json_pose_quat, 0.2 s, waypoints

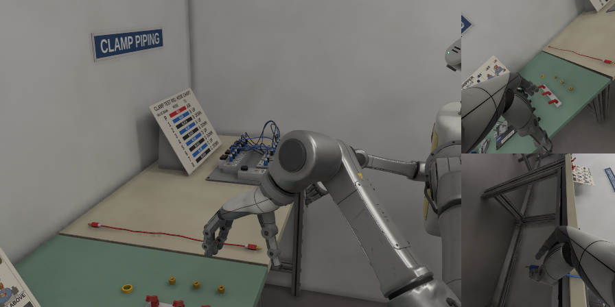R 526 -344 767, 61 -21 -76, 30 95 -2, 13, tips 15 30 134, 16 71 136, 7 47 80, -11 43 71. L 403 528 1052, 0 0 -100, -100 0 0, 104, tips 9 10 133, 25 -112 135, 7 -113 135, -11 -113 131. Base. Camera 120 1146 1469, 43 -85 -32, -89 -45 -1
{"right": {"position": [0.526, -0.344, 0.767], "rotation": [0.337, 0.141, 0.929, -0.062], "gripper": 0.013, "thumb": [0.015, 0.030, 0.134], "index": [0.016, 0.071, 0.136], "middle": [0.007, 0.047, 0.080], "ring": [-0.011, 0.043, 0.071]}, "left": {"position": [0.403, 0.528, 1.052], "rotation": [0.001, 0.707, -0.707, 0.000], "gripper": 0.104, "thumb": [0.009, 0.010, 0.133], "index": [0.025, -0.112, 0.135], "middle": [0.007, -0.113, 0.135], "ring": [-0.011, -0.113, 0.131]}, "base": [0.000, 0.000, 0.000]}

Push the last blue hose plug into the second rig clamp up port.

{"right": {"position": [0.540, -0.348, 0.762], "rotation": [0.334, 0.143, 0.929, -0.063], "gripper": 0.012, "thumb": [0.016, 0.030, 0.135], "index": [0.016, 0.071, 0.135]}}
